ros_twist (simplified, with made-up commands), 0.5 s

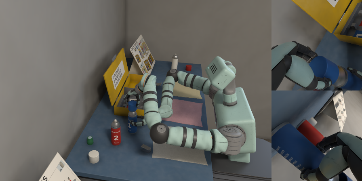R 586 -19 88, 99 -9 -9, 9 100 -2, 45, tips 14 8 105, 18 66 105, 4 66 105. L 590 -20 193, 0 0 -100, -94 34 0, 41, tips 14 -13 105, 18 -66 106, 3 -66 105. Base. Camera 370 1142 946, 15 -86 -49, -98 -18 2

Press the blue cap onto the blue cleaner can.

right_twist: {linear: {x: 0.000, y: 0.000, z: 0.000}, angular: {x: 0.00, y: 0.00, z: 0.00}}
right_gripper: {position: 0.030}
right_thumb: {thumb_x: 0.000, thumb_y: 0.000, thumb_z: 0.000}
right_index: {index_x: 0.000, index_y: 0.000, index_z: 0.000}
right_middle: {middle_x: 0.000, middle_y: 0.000, middle_z: 0.000}
left_twist: {linear: {x: -0.001, y: 0.000, z: -0.038}, angular: {x: 0.00, y: 0.00, z: 0.00}}
left_gripper: {position: 0.029}
left_thumb: {thumb_x: -0.003, thumb_y: 0.005, thumb_z: 0.000}
left_index: {index_x: 0.001, index_y: -0.004, index_z: 0.000}
left_middle: {middle_x: 0.000, middle_y: -0.002, middle_z: 0.000}
cmd_vel: {linear: {x: 0.000, y: 0.000}, angular: {z: 0.000}}
